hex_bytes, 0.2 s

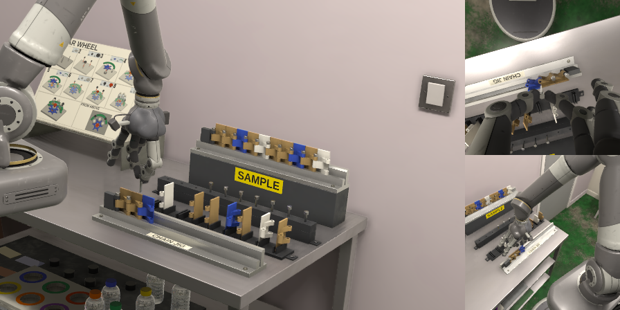R -179 619 1829, -4 100 6, -61 -7 79, 7, tips 0 -17 175, 30 100 175, 0 13 177, -30 103 173. Base. Camera 775, 2 29 96, 100 -8 0

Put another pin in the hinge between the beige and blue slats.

80C7FB83D820817802FFF800800800800800800800800800800800800800800800
